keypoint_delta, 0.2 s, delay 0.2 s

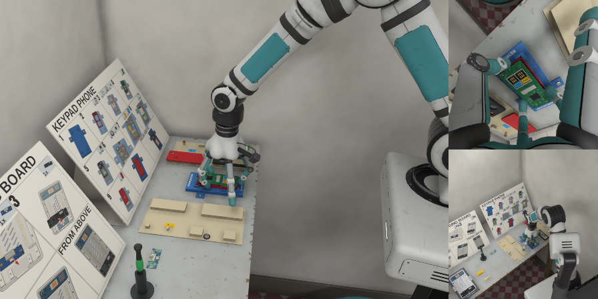R 28 648 845, 0 100 0, -99 0 13, 82, tips 0 -47 146, 109 -36 133, 30 40 146, -30 40 146, -106 -34 135. Camera 1439, 3 55 84, 100 -5 0

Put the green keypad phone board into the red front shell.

R499501500505500499496500501t500495500i502499498m501502500r499502500l496499496
